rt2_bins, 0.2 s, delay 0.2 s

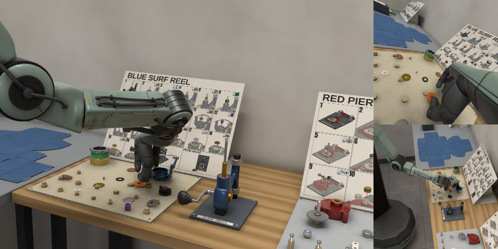R 539 351 28, -14 8 -99, 2 100 8, 17, tips 22 31 129, 23 81 130, 8 52 90, -13 48 79. Base. Camera 360 -660 440, 28 93 -25, 96 -28 5

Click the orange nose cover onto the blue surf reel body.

0 129 129 122 129 132 135 218 128 128 128 128 128 128 128 128 128 128 128 128 128 128 128
